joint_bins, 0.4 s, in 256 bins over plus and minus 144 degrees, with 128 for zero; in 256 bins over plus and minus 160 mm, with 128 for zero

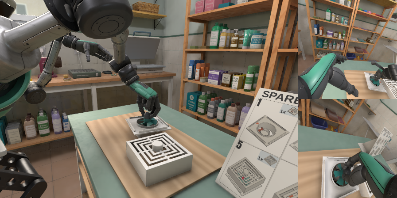R joints -39 128 38 117 74 -84 123, 483 -310 96, 1 1 -100, 44 -90 0, 14, tips 15 30 124, 24 56 125, 6 63 124, -10 43 56, -22 42 51. L joints 52 16 -15 120 53 -88 59, 491 7 299, -2 -78 -63, -99 11 -11, 96, tips 15 12 123, 21 -106 124, 4 -106 125, -13 -107 122, -28 -104 102. Torso joints 240. Camera 18 -710 338, 73 62 -28, 65 -76 1

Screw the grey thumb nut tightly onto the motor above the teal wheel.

120 137 133 111 148 116 153 1 128 128 128 128 128 128 128 128 128 128 128 128 128 128 128 128 128 128 128 128 128 128 255 128 128 128 128 128 128 128 128 128 128 128 128 128 128 128 128
